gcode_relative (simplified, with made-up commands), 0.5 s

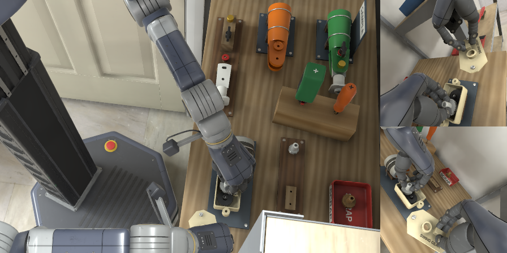R 440 -92 920, 0 0 -100, 76 65 0, 7, tips 15 34 124, 24 57 126, 6 57 125, -10 43 56, -22 42 51. L 413 54 888, 2 -1 -100, -91 42 -2, 5, tips 15 -37 124, 21 -59 126, 4 -54 126, -13 -51 122, -28 -53 109. Base. Camera 484 -277 1935, -18 36 -91, 89 46 1

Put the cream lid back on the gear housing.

T1 G91 G1 X0.0 Y0.0 Z0.0 A0.0 B0.0 C0.0 S0.0
T2 G91 G1 X0.0 Y0.0 Z0.0 A0.0 B0.0 C0.0 S13.0
T2 M100 (thumb) -1.6 14.9 3.2
T2 M100 (index) 1.4 -13.9 3.2
T2 M100 (middle) -0.3 -7.6 1.0
T2 M100 (ring) 0.0 -4.4 0.0
T2 M100 (little) 0.0 -4.6 -0.5
